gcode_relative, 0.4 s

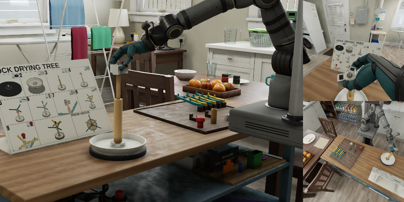R 403 491 284, 3 68 -73, 100 -5 -1, 39, tips 12 13 105, 18 63 105, 4 64 105. Base. Camera -715 1465 495, 69 -70 -21, -71 -70 2

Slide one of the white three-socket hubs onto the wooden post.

G91 G1 X-0.8 Y-0.2 Z-55.5 A0.0 B0.0 C0.0 S23.6
M100 (thumb) 1.5 0.0 0.0
